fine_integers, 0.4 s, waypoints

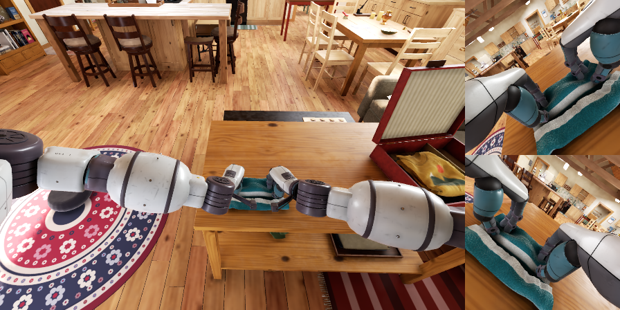R 645 -160 808, 23 5 -97, 95 18 23, 16, tips 21 43 153, 30 77 155, 6 81 154. L 654 -17 808, 23 -6 -97, -95 20 -24, 11, tips 22 -42 154, 30 -72 155, 6 -75 155. Base. Head 0 45. Camera 195 0 1448, 71 0 -71, 0 -100 0
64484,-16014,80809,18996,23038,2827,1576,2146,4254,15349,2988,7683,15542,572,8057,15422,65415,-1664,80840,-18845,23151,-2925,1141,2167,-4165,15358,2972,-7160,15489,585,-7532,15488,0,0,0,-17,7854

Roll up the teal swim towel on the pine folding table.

64223,-16052,80529,18772,22716,3232,0,2154,5041,15316,2997,7169,15451,578,8105,15447,65154,-1576,80535,-18543,22829,-3237,0,2182,-5003,15287,2979,-6044,15373,583,-6531,15431,0,-17,-1,-15,7854
